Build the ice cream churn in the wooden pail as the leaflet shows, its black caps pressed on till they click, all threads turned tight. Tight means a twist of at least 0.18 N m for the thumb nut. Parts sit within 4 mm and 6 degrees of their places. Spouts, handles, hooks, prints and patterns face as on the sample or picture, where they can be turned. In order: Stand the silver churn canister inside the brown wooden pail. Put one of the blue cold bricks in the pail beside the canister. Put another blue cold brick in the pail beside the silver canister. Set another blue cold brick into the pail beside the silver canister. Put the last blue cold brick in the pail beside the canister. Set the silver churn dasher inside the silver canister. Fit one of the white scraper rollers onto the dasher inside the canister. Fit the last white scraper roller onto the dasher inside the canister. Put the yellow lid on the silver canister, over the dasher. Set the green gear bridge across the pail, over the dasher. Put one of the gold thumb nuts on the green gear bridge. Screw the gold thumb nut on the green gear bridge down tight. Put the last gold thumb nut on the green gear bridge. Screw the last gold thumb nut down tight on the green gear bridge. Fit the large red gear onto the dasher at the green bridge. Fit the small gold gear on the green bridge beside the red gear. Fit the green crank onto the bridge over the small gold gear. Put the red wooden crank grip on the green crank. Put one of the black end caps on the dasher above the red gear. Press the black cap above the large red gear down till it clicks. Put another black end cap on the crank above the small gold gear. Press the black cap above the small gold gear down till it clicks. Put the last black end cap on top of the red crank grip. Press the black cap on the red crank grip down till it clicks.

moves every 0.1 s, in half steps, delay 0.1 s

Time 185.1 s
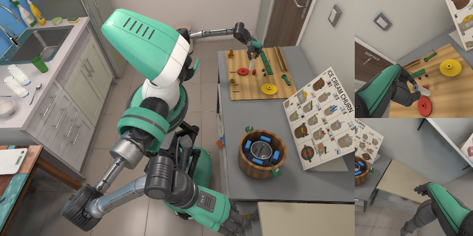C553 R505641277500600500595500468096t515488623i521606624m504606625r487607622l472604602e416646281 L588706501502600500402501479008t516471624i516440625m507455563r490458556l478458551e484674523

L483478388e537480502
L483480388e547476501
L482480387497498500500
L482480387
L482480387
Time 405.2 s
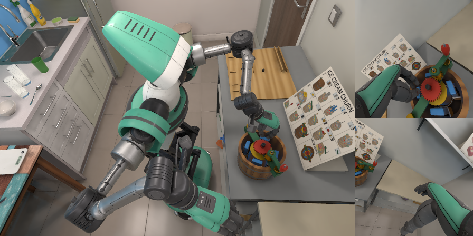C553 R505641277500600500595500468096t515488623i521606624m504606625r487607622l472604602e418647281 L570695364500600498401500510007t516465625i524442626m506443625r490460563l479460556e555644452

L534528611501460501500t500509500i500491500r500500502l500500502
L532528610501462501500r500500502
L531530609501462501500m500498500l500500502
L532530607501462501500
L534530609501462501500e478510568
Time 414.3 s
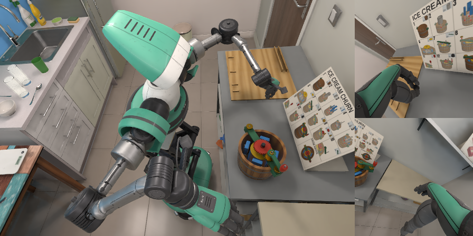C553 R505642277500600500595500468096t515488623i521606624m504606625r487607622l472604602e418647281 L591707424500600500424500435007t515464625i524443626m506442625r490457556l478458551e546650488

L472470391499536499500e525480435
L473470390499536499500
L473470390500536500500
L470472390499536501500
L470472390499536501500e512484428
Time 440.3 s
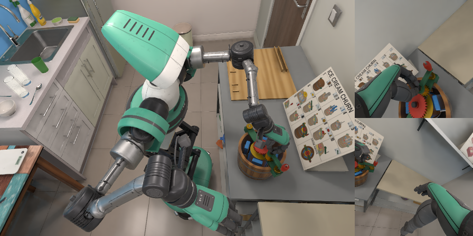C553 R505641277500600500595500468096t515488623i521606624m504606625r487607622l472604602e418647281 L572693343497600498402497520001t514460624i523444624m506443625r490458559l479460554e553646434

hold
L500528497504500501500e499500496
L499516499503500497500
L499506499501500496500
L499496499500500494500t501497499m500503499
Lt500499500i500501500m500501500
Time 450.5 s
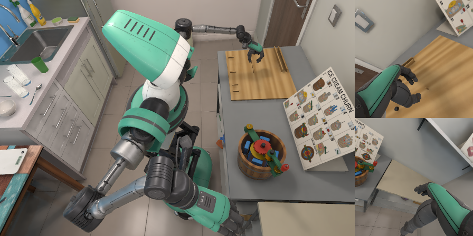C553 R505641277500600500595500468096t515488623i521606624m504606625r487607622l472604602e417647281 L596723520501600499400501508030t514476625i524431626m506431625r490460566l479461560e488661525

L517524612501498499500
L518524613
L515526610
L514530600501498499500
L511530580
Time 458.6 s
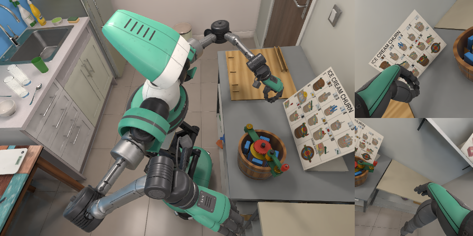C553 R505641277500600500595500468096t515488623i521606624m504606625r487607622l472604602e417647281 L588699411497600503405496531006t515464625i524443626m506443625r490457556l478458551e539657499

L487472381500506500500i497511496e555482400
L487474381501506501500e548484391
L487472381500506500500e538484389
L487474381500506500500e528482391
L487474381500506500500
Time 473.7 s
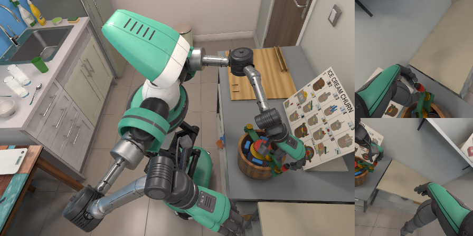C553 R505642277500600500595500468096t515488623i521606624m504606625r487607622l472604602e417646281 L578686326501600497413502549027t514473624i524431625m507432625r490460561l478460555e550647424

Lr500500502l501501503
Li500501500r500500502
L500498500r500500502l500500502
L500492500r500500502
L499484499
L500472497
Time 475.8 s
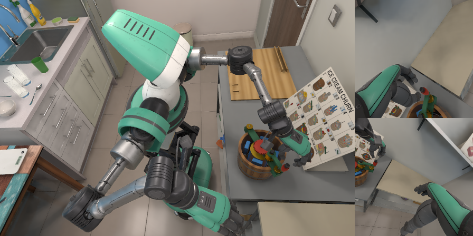C553 R505642277500600500595500468096t515488623i521606624m504606625r487607622l472604602e417646281 L578676325501600497413502549026t514474624i524433625m507432625r490460566l479461560e548643422

L504522496510500504500
L506528494513500504500
L504530496510500504500
L503526500506500503500
L501524501e501506499
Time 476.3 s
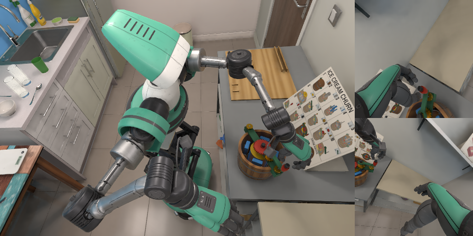C553 R505642277500600500595500468096t515488623i521606624m504606625r487607622l472604602e417646281 L579682324498600505413496549026t514474624i524433625m507432625r490460566l479461560e547645418

L500520503e503504503
L500516503e503500503
L500510503e503502503
L499508501
hold
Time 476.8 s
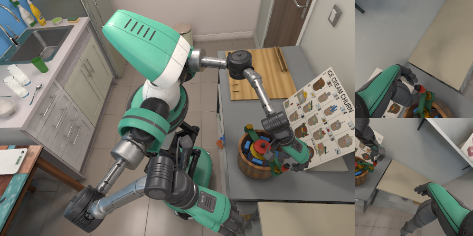C553 R506641277500600500595500468096t515488623i521606624m504606625r487607622l472604602e417647281 L579686325497600506413495548026t514474624i524433625m507432625r490460566l479461560e547646418

L500500500
Lt501497500i500502500m500503500
Lt501495500i500505500m500505500
Lt500495500m500505500
Lt500495500i500505500m500505500
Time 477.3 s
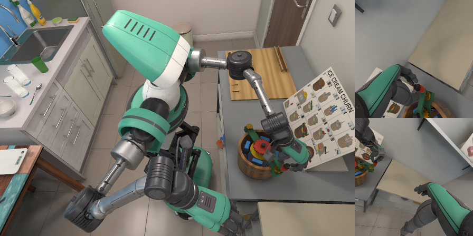C553 R505642277500600500595500468096t515488623i521606624m504606625r487607622l472604602e417647281 L579687325497600506413495548020t515470624i524436625m507435625r490460566l479461560e547646418

L500500500t500496500i500505500m500505500
Lt500496500i500505500m500505500
Lt500496500i500505500m500506500
Lt500500499i499500500m500503500
Lt501493498i499503499m499503498l500500499
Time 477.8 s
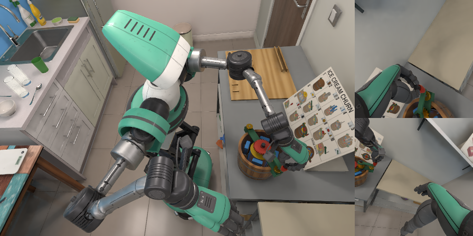C553 R505642277500600500595500468096t515488623i521606624m504606625r487607622l472604602e417647281 L579687324497600506413495548010t515466625i524441626m507442626r490460566l479461560e547646418

Lt501486495i499506497m499506496r500500497l501500497
hold
Li499506498r500500497l501499497
Lm500505498r500500497l501500497
Lr500500497
Li499507498r500500497l500500498
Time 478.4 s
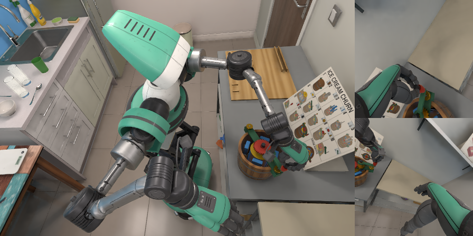C553 R505642277500600500595500468096t515488623i521606624m504606625r487607622l472604602e417647281 L579687325497600506413495548007t515464624i524441625m506442625r490460562l479461556e547646418

Lr500500497l500500498
hold
Lr500499498l500499498
hold
L499498501499502499500
L496496504494504497500i498506498r499499499l500499499
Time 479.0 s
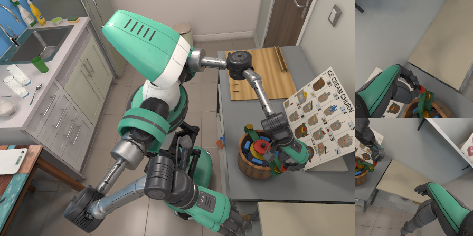C553 R505642277500600500595500468096t515488623i521606624m504606625r487607622l472604602e417647281 L579687325497600506413495548007t515464624i524442625m506442625r491460558l479460552e547646418

L496492507490504496500
L496492510487506496500
L496494507r500499499l500499499
L496496504494504500500
hold
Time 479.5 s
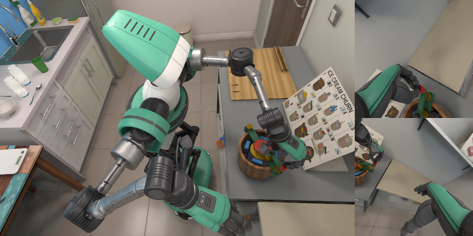C553 R505641277500600500595500468096t515488623i521606624m504606625r487607622l472604602e417647281 L578686326500600499415501552007t515464624i524442625m506442625r490459557l478459551e550647424

hold
hold
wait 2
Lt501494499i499504499m500503499
Lt500501500i500501500m500501500
Li500499500m500499500
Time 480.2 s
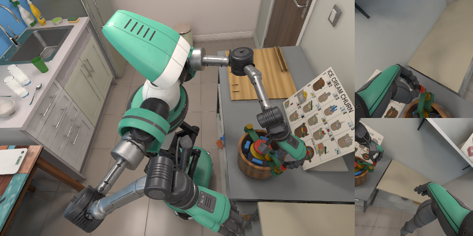C553 R505642277500600500595500468096t515488623i521606624m504606625r487607622l472604602e417647281 L578686326500600498415501553008t515465624i524441626m506442625r490458556l478458551e550647425

Lt500501500i500498500m500498500
Lt500502500i500498500m500497500
Lt500503500i500497500m500497500
L500500500499500499500t500507500i500492500m500492500r500500503l500501503
Lr500501503
Li500496500m500495500r500502507l501502506
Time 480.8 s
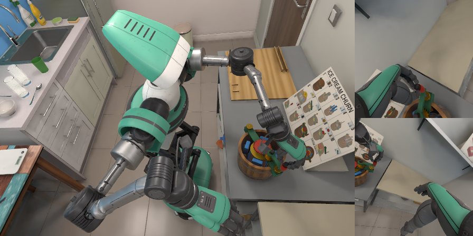C553 R505642277500600500595500468096t515488623i521606624m504606625r487607622l472604602e417647281 L578686326500600498415501553018t515469624i524436626m506437626r490458557l478458551e550647425

Lt500502500r500501505l500501504
Lr500500504l500500503
Lr500500503l500500502
hold
Lr500500502
Ll500500501
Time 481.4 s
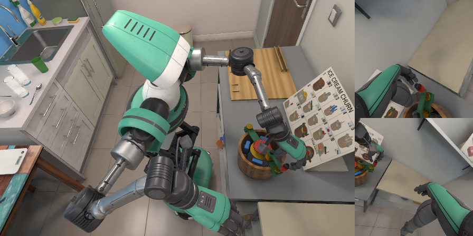C553 R505642277500600500595500468096t515488623i521606624m504606625r487607622l472604602e417647281 L578686326501600497415502553026t515474624i524432626m506432626r490460565l478460558e551647425

hold
L500494500
L500488500l501501501
L500478500
L500466497
L500460497
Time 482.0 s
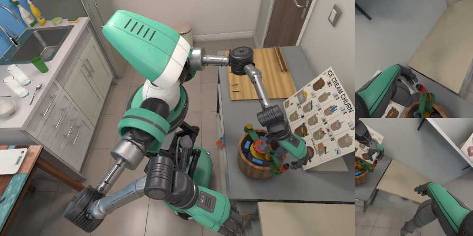C553 R505642277500600500595500468096t515488623i521606624m504606625r487607622l472604602e417647281 L578683326501600497415502553026t515474624i524432626m506432626r490460566l479461560e550646425

L499462496
L500472497
L501482499
hold
L500498500
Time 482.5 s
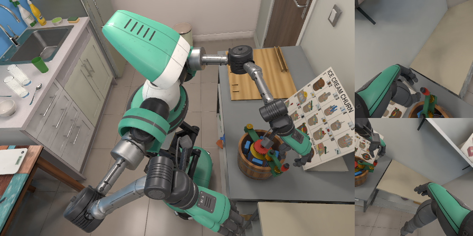C553 R505642277500600500595500468096t515488623i521606624m504606625r487607622l472604602e417647281 L578676325501600497415502553026t515474624i524432626m506432626r490460566l479461560e549643423

hold
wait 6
L494494509t500505500i500496500m500496500
L486488520t500511500i500490500m500490500
L472474540t500515500i500485500m500485500e512484537
L460466556501500501500t500517500i500483500m500483500e513478552
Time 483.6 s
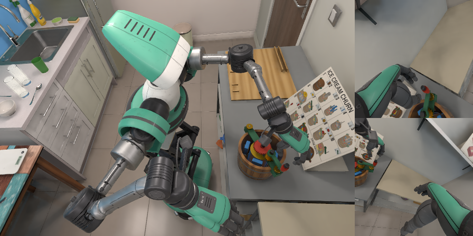C553 R505642277500600500595500468096t515488623i521606624m504606625r487607622l472604602e417647281 L576674327501600497415502553040t515480624i524426626m506426626r490460566l479461560e550643425

L451456567t500513500e512472559
L448456570
L450458568
L454470564
L464488549
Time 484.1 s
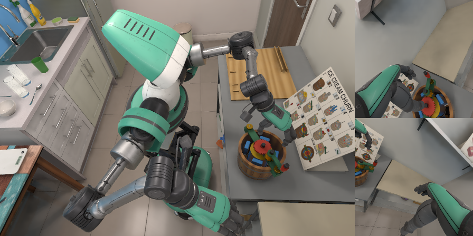C553 R505641277500600500595500468096t515488623i521606624m504606625r487607622l472604602e417647281 L564665343501600497415502553069t515496624i524411626m507411626r490460566l479461560e552637439

L478506531
L489514514
L497510506503500500500
hold
hold
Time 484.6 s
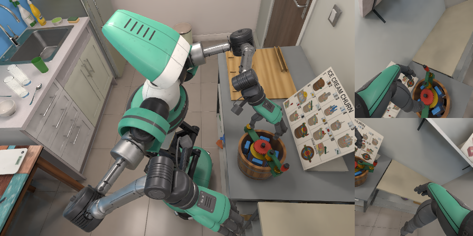C553 R505642277500600500595500468096t515488623i521606624m504606625r487607622l472604602e417647281 L560666349500600498415501553070t515496624i524411626m507411626r490460566l479461560e553638445

L499500499
hold
L500500500
hold
hold
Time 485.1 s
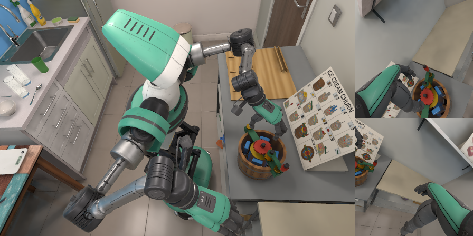C553 R505642277500600500595500468096t515488623i521606624m504606625r487607622l472604602e417647281 L560666349500600499415501553070t515496624i524411626m507411626r490460566l479461560e553638444

hold
hold
hold
hold
hold
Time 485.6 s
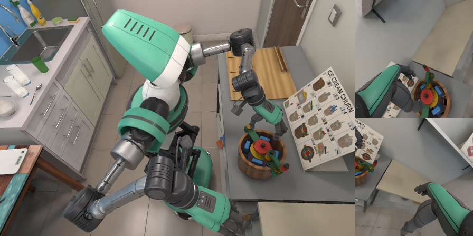C553 R505642277500600500595500468096t515488623i521606624m504606625r487607622l472604602e417647281 L560666349500600499415501553070t515496624i524411626m507411626r490460566l479461560e553638444

done
